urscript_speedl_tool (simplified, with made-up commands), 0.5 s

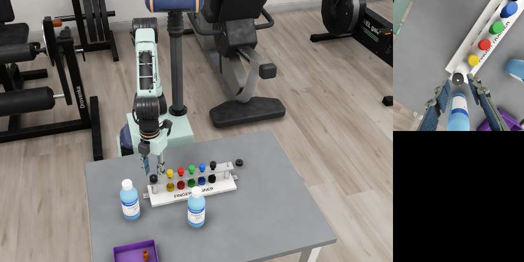R -141 1011 910, 0 100 0, 90 0 -43, 42. Base. Camera 2034, 1 67 74, 100 -1 0

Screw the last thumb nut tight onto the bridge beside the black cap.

speedl(in_tool([0.116, 0.094, -0.119, 0.00, 0.00, 0.00]), a=5)
rq_move(177)
set_base([0.000, 0.000, 0.000])
